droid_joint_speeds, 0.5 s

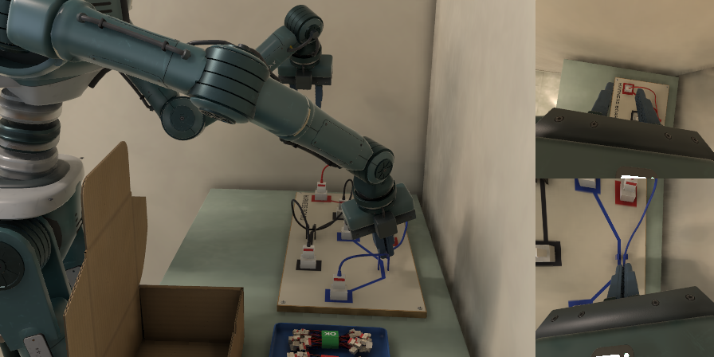R joints 75 21 -111 59 -76 35 -66, 597 -90 844, 25 38 -89, 95 8 30, 2. L joints 34 -12 6 98 132 115 51, 495 304 1020, 9 49 -87, 98 -20 -1, 39. Torso joints 487. Base. Camera 345 -1185 1335, 4 95 -31, 100 -4 0

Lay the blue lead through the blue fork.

[-0.13, -0.07, 0.06, -0.18, 0.06, -0.01, -0.18, 1.00, 0.00, 0.00, 0.00, 0.00, 0.00, 0.00, 0.00, 0.64, 0.000, 0.000, 0.000, 0.000]
